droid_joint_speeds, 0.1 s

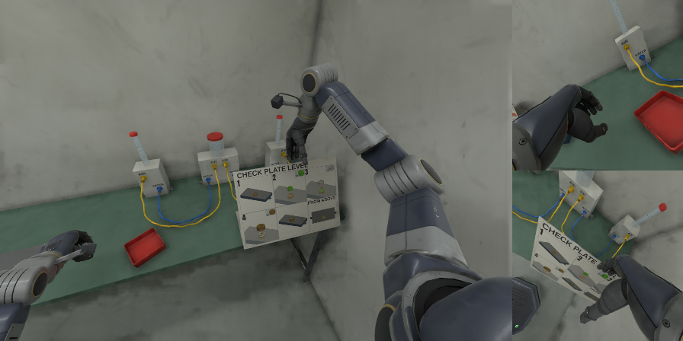R joints 41 93 -56 63 71 -110 20, 550 -301 337, -43 2 -90, 90 -4 -43, 96, tips 15 -8 124, 21 102 125, 4 105 125, -13 103 122, -28 102 103. L joints 78 42 -74 97 24 -51 27, 564 387 122, 34 0 -94, -90 -28 -33, 26, tips 15 -26 125, 21 -67 125, 4 -67 125, -13 -68 121, -27 -69 109. Torso joints 591. Base. Camera 117 -26 666, 76 -24 -61, -30 -95 0

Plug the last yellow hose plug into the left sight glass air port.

[-0.03, -0.02, -0.35, -0.16, 0.13, 0.34, -0.05, 0.06, 0.000, 0.011, 0.003, 0.000, 0.000, 0.000, 0.000, -0.010, 0.001, -0.001, -0.015, -0.009, 0.000, 0.000, 0.000, 0.06, -0.13, -0.11, -0.10, -0.10, 0.18, -0.04, 0.73, 0.000, 0.000, 0.000, 0.000, 0.000, 0.000, 0.000, 0.000, 0.000, 0.000, 0.000, 0.000, 0.000, 0.000, 0.000, 0.069, 0.000, 0.000, 0.00]
